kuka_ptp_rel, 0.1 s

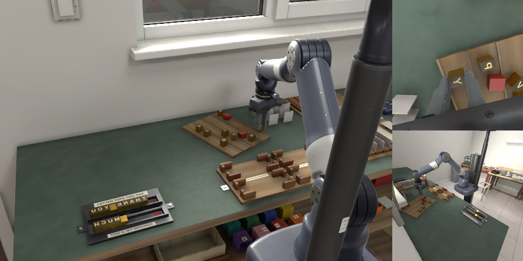R joints 14 57 53 0 69 -35, 638 -146 57, 0 0 -100, -35 94 0, 23. Torso joints 410. Base. Camera -387 526 728, 80 -32 -50, -36 -93 1

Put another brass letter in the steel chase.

PTP_REL {A1 -1.27, A2 -2.51, A3 2.40, A4 0.02, A5 0.02, A6 3.29}
GRIP(0.0)
